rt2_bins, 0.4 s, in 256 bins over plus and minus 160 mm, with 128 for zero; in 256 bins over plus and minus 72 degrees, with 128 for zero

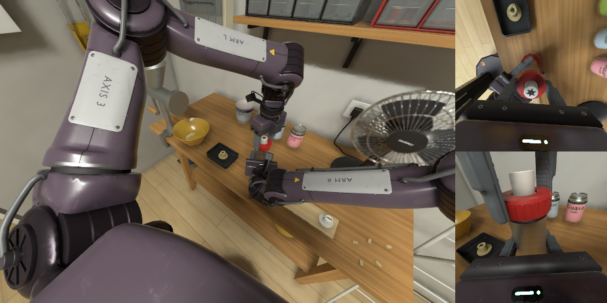R 551 158 105, 88 39 -26, 40 -91 0, 51. L 535 150 187, 0 0 -100, 92 -38 0, 59. Base. Camera 124 44 570, 58 37 -73, 54 -84 0

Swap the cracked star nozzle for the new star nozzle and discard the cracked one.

0 128 128 128 128 128 128 165 128 128 128 128 128 101 145 128 128 128
